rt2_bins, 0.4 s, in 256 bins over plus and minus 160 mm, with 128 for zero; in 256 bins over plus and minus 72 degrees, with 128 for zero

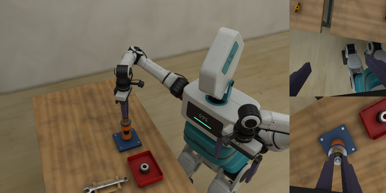R 351 -328 207, 0 0 -100, 80 60 0, 16. L 279 247 300, 0 0 -100, 0 -100 0, 128. Base. Camera 924 501 1129, -50 -59 -63, -76 65 0

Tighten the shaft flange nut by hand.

0 128 128 128 128 128 56 189 128 128 128 128 128 128 0 128 128 128
